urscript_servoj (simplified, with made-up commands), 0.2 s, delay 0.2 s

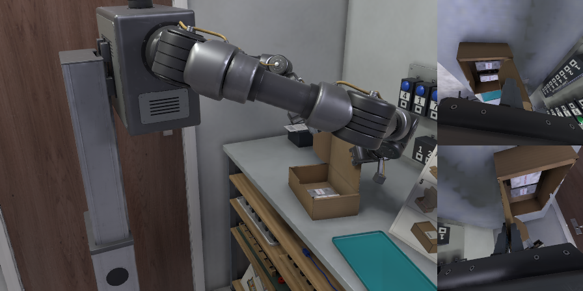R joints 68 36 -89 70 -37 25 47, 632 -167 174, 16 75 -64, -98 21 0, 6. L joints 67 22 -78 71 -52 -3 19, 642 61 178, 22 -56 -80, 90 -21 39, 0. Torso joints 927. Base. Camera -162 -1043 707, 33 86 -39, 93 -37 -4
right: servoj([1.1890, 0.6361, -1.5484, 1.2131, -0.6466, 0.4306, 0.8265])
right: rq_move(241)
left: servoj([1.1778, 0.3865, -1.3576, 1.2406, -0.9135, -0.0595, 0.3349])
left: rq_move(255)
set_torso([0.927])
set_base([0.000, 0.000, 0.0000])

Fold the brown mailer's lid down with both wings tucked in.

right: servoj([1.1503, 0.6824, -1.5308, 1.3292, -0.5819, 0.2976, 0.8084])
right: rq_move(255)
left: servoj([1.1569, 0.3609, -1.3528, 1.2831, -0.9104, -0.1112, 0.3706])
